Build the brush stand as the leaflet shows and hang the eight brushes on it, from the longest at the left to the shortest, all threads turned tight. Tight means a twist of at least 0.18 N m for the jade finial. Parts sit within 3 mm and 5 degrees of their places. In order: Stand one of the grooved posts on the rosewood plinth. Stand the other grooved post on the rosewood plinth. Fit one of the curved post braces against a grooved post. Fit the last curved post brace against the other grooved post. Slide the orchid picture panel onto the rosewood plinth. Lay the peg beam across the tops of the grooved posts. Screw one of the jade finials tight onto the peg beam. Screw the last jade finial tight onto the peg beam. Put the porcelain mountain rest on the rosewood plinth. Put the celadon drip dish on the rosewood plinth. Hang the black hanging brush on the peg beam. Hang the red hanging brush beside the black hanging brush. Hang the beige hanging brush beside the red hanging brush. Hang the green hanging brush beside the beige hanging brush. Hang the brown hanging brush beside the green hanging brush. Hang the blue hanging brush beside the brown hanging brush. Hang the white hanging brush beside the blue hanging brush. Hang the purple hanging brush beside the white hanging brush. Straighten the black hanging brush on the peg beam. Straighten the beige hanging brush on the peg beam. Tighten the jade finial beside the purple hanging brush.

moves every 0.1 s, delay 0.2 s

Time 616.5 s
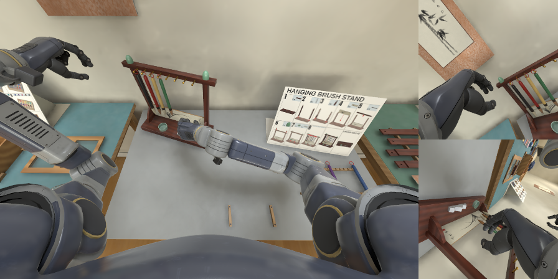C558 R488621343502544590405529488019t515530624i524564626m506564625r490540566l479539559e583613290 L408565354511583555485556418022t515472625i524435625m506435626r490460566l478461560e413609290 E500557

R548505479483500494500
R548505479483500495500
R549506479483500496500
R549506479484501497500
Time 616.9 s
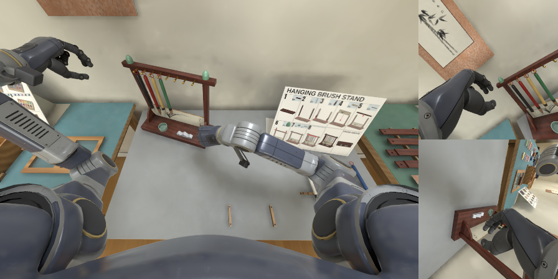C558 R506624334504561579408533479019t515530624i524564626m506564625r490540566l479539559e595609285 L408565354510583555485556418022t515472625i524435625m506435626r490460566l478461560e412609290 E500557

R549506479484502499500
R549507481485503501500e528491458
R549508482486504503500
R550508482486505503500
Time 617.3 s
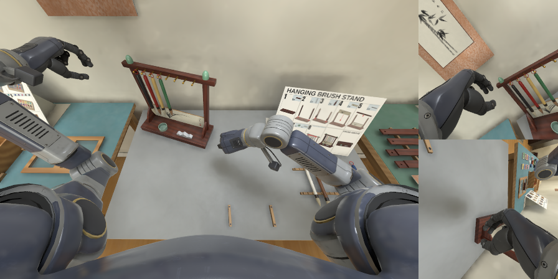C558 R529628323506580560408528472019t515530624i524564626m506564625r490540566l479539559e611604266 L408565354510583555485556418022t515472625i524435625m506435626r490460566l478461560e412609290 E500557

R551509482486505503500
R550509483487505504500
R550510484488505505500
R551511485489505505500
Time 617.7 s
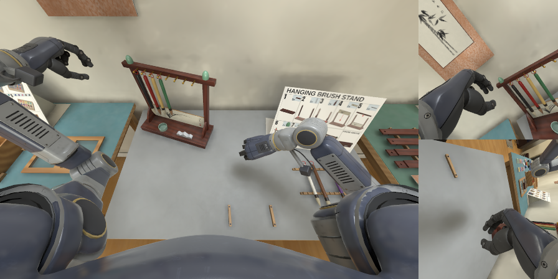C558 R548632316505589545405518473019t515530624i524564626m506564625r490540566l479539559e616603250 L408565354510583555485556418022t515472625i524435625m506435626r490460566l478461560e412609291 E500557

R552512487490505504500
R552513488491505504500e501493475
R551513488492505505500e501493481
R550513489492505505500e500495486
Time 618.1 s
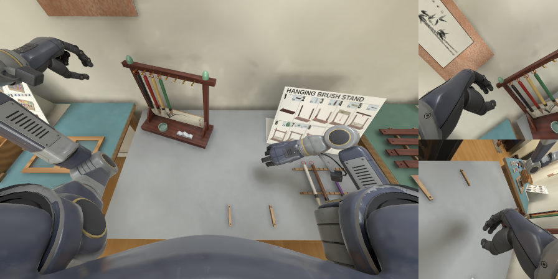C558 R569637309500595531403507478019t515530624i524564626m506564625r490540566l479539559e615601233 L408565354510583555485556418022t515472625i524435625m506435626r490460566l478461560e412609291 E500557

R550513489492505504500e501494492
R551514489492505504500e504492497
R550514489492505505500e505493502
R550514489493505505500e506492506
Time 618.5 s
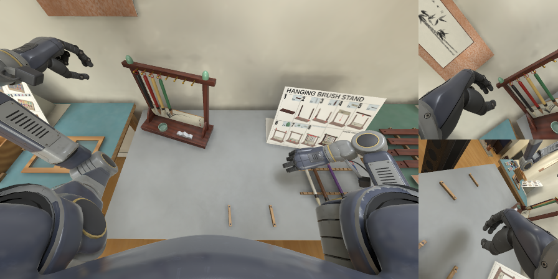C558 R591643303494598520401497485019t515530624i524564626m506564625r490540566l479539559e615599226 L408565354510583555485556418022t515472625i524435625m506435626r490460566l478461560e412609291 E500557

R550514489493505504500e508491511
R549513489492505504500e509491516
R547512489492505504500e509491521
R543512490493504504500e507492524
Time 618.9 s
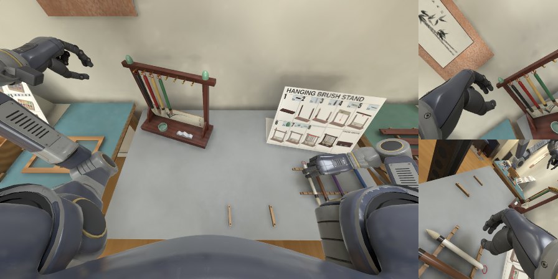C558 R613649298487599510401487494019t515530624i524564626m506564625r490540566l479539559e618595228 L408564354510583555485556418022t515472625i524435625m506435626r490460566l478461560e412609291 E500557

R536510491495503503500e506493524
R524507494496502501500e504494519
R511502497498501500500
hold
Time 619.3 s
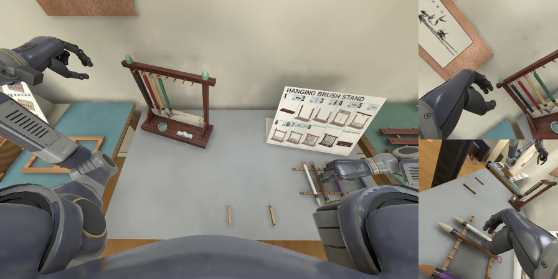C558 R631654293480598501402480501019t515530624i524564626m506564625r490540566l479539559e622591239 L408564354510583555485556418022t515472625i524435625m506435626r490460566l478461560e412609291 E500557

hold
hold
hold
hold
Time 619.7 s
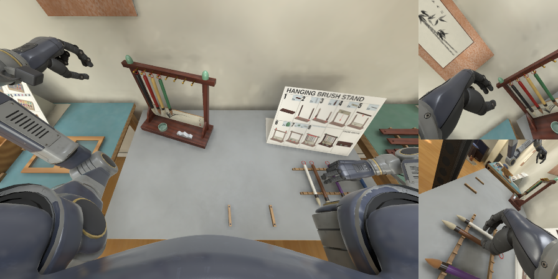C558 R632655293480598501402480502019t515530624i524564626m506564625r490540566l479539559e622591240 L408564354510583555485556418022t515472625i524435625m506435626r490460566l478461560e412609291 E500557

R499501499
R498501500
hold
hold
hold
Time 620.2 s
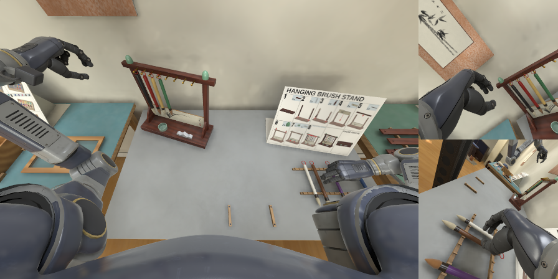C558 R631655293481598501402481502019t515530624i524564626m506564625r490540566l479539559e622591240 L408564354510583555485556418022t515472625i524435625m506435626r490460566l478461560e412609291 E500557

R499506498
R499512498
R499516499
R500517499499501499500
R500515499
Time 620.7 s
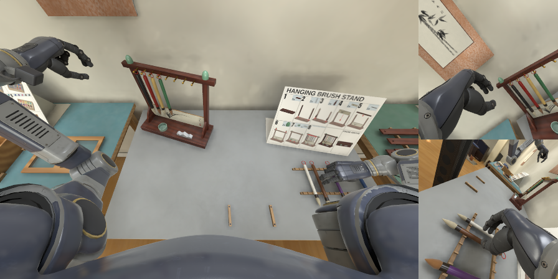C558 R631658293480598501402480502019t515530624i524564626m506564625r490540566l479539559e621593241 L408564354510583555485556418022t515472625i524435625m506435626r490460566l478461560e412609291 E500557

R499512499
R499509499
R500506499t500503500i500494499m500496500
R500502499t500504500
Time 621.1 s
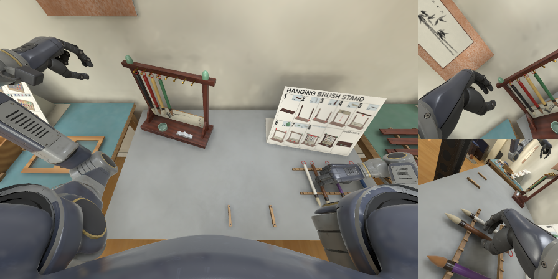C558 R631665293481598500402481503019t515530624i524564626m506564625r490540566l479539559e620595244 L408564354510583555485556418022t515472625i524435625m506435626r490460566l478461560e412609291 E500557

Ri500494500m500495500
Rt500504500i499500500m500495500
Rt500499500m500495500
Rt500503499i499497499m500499499
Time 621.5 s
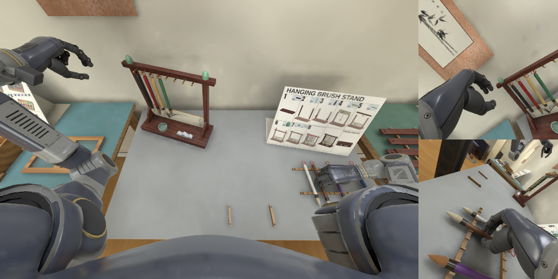C558 R631666293481598500402481503012t515533624i524559626m506560625r490540566l479539559e620596244 L408564354510583555485556418022t515472625i524435625m506435626r490460566l478461560e412609291 E500557

Rt501506498i500496499m500498498r500500497l500500498
hold
Rr500500497l501500497
Ri499496499m500497499r500500497
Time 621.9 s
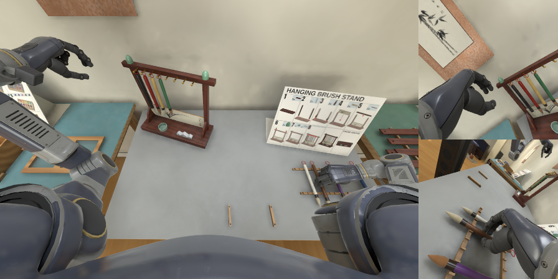C558 R631666293481598500402481503010t515533624i524558625m506559625r490540564l478539558e620596244 L408564354510583555485556418022t515472625i524435625m506435626r490460566l478461560e412609291 E500557

Rr500500497l501501498
Rr500501498l500501498
R500494499
R500487499
R499478499r500501499l500500499e505490492
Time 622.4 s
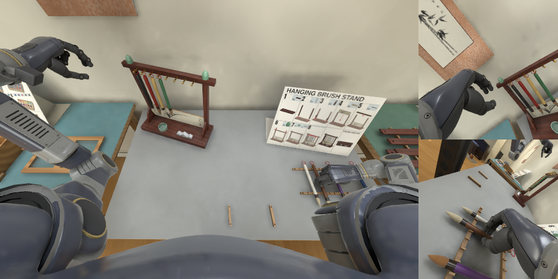C558 R631666293481598500402481503010t515533624i524558625m506559625r490540560l479540555e620596244 L408564354510583555485556418022t515472625i524435625m506435626r490460566l478461560e412609291 E500557

R499472499
R499472499
R499476499
R499485499
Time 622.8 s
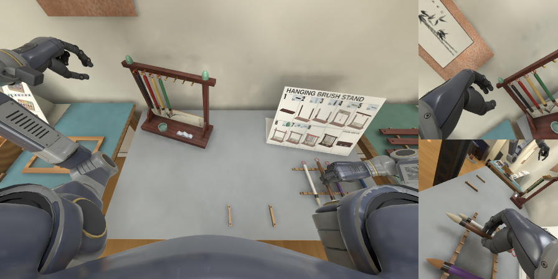C558 R631656293482598500402482503010t515533624i524558625m506559625r490541559l479540554e621592240 L408564354510583555485556418022t515472625i524435625m506435626r490460566l478461560e412609291 E500557

hold
hold
hold
R487496504502500500500
R473492508503500500500
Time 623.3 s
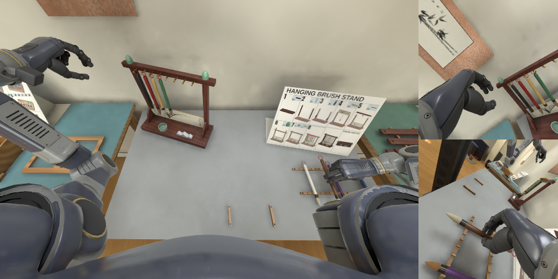C558 R631652293481598500402481503010t515533624i524558625m506559625r490542559l479540554e622590238 L408564354510583555485556418022t515472625i524435625m506435626r490460566l478461560e412609291 E500557

R463490510503501500500e495507483
R456488512504501499500e494507483
R452487514505501499500e492510486
R450487515505501500500e492512490
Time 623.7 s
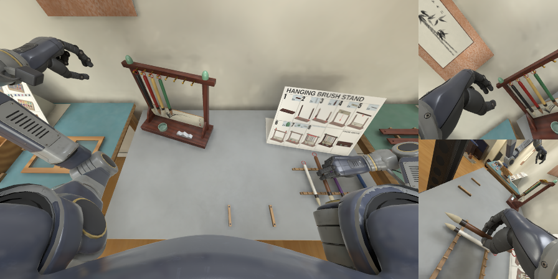C558 R621649296482598503402482502010t515533624i524558625m506558625r490541559l479540554e620593233 L408564354510583555485556418022t515472625i524435625m506435626r490460566l478461560e412609291 E500557

R449487515505501500500e493512494
R449487514505501500500e493511497
R449487514505501500500e493510501
R450487515506501500500e494511504
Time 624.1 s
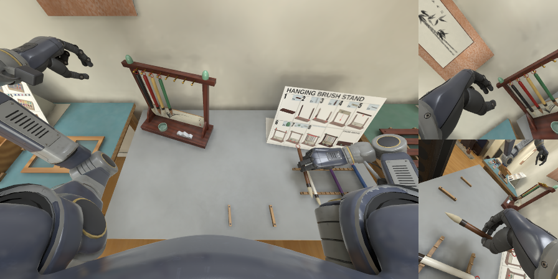C558 R597642304484598511401483502010t515533624i524558625m506558625r490541559l479540554e616598228 L408564354510583555485556418022t515472625i524435625m506435626r490460566l478461560e412609291 E500557

R450487515508501499500e494512504
R449487513510501499500e493512504
R449486512512502499500e491513502
R450487512515503498500e489515502
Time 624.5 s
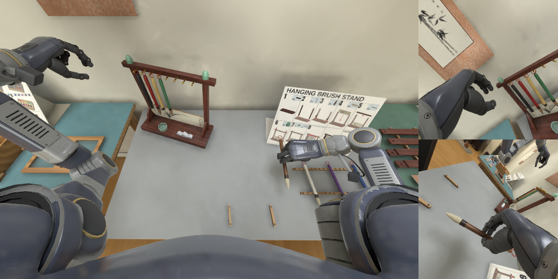C558 R575637312486597521401485502010t515533624i524558625m506558625r490541559l479540554e614603230 L408564354510583555485556418022t515472625i524435625m506435626r490460566l478461560e412609291 E500557

R450488512516503498500e489516504
R449488512516502498500e488516509
R449487512517502498500e488516513
R449487513517503498500e486518517
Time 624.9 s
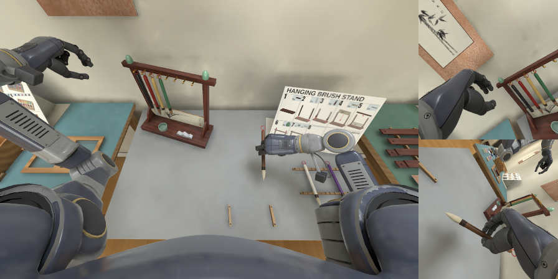C558 R553631319490590542401488503010t515533624i524558625m506558625r490541559l479540554e609609232 L408564354510583555485556418022t515472625i524435625m506435626r490460566l478461560e412609291 E500557

R449488513517503497500e482521522
R449488512518502497500e475524525
R449489513518502498500e467528524
R450489514518503498500e457530521
